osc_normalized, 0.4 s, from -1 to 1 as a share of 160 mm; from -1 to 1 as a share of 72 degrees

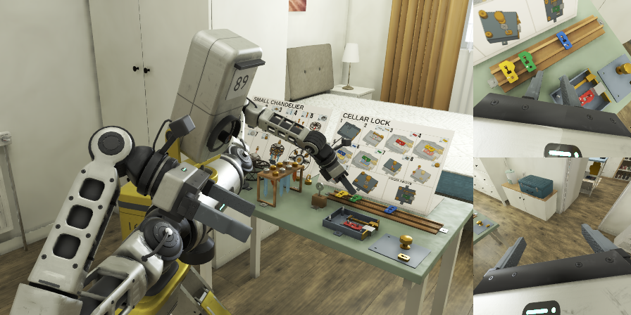R 252 -294 371, 90 13 -42, 24 -95 22, 110. L 361 514 89, 58 25 -78, 40 -92 0, 35. Base. Camera 409 -784 652, -31 89 -34, 95 33 0

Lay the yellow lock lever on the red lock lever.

[0.000, 0.000, 0.000, 0.000, 0.000, 0.000, -1.00, -0.143, 0.363, 0.000, -0.069, 0.088, 0.392, 0.36, 0.000, 0.000, 0.000]
